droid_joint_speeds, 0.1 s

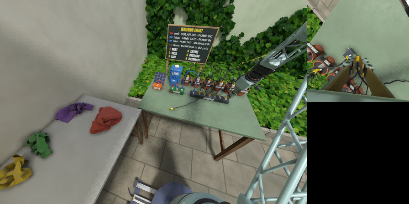R joints 16 46 94 12 28 -69, 916 -220 145, 25 3 -97, -67 73 -15, 14. Torso joints 152. Base. Camera 56 235 782, 65 22 -73, 31 -95 0

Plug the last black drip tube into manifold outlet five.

[0.11, 0.10, -0.13, 1.08, 0.10, -0.62, 1.00, 0.000, 0.000, 0.000, 0.00]
